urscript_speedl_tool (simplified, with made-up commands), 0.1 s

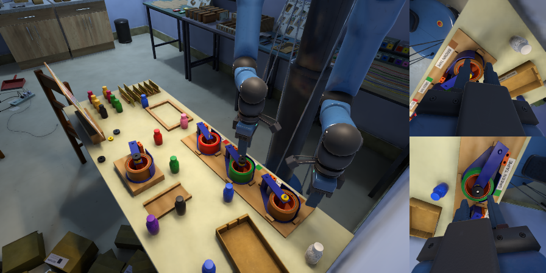R 136 554 577, 0 100 0, 45 0 89, 37. L 308 570 387, 0 100 0, -37 0 -93, 29. Base. Camera 694, 0 66 75, 100 0 0

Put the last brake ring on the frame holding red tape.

right: speedl(in_tool([0.000, 0.000, 0.000, 0.00, 0.00, 0.00]), a=5)
right: rq_move(154)
left: speedl(in_tool([0.000, 0.000, 0.000, 0.00, 0.00, 0.00]), a=5)
left: rq_move(175)
set_base([0.076, -0.013, 0.00])
